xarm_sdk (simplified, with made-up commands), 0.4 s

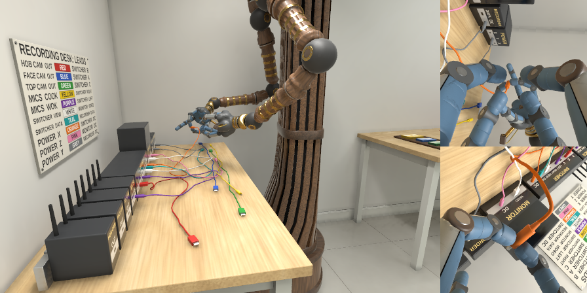R 506 -41 155, 45 77 -45, 31 34 89, 7, tips 0 -10 162, 115 0 177, -1 16 162, -115 0 177. L 391 164 207, 86 -49 -15, 45 57 69, 31, tips 0 25 179, 25 0 179, 0 -26 179, -26 0 179. Base. Camera 219 1488 436, 7 -97 -25, -100 -7 -3
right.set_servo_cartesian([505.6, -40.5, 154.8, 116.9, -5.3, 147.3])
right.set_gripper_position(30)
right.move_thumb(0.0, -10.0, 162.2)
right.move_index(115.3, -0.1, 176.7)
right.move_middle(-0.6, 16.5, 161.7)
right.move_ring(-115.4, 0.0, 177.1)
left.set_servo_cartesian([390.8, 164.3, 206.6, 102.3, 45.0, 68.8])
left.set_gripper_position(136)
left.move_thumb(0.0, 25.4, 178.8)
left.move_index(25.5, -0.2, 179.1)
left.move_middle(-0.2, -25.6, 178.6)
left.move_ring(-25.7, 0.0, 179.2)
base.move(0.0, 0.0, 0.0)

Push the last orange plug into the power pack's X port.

right.set_servo_cartesian([504.5, -35.5, 156.9, 109.2, -7.7, 155.7])
right.set_gripper_position(0)
right.move_thumb(0.0, -4.6, 158.1)
right.move_middle(-0.5, 8.8, 156.9)
left.set_servo_cartesian([402.0, 132.5, 190.6, 102.3, 48.7, 80.2])
left.set_gripper_position(139)
left.move_index(25.4, -0.1, 179.1)
left.move_middle(-0.1, -25.7, 178.6)
left.move_ring(-25.5, 0.0, 179.1)
base.move(0.1, 0.0, 0.0)
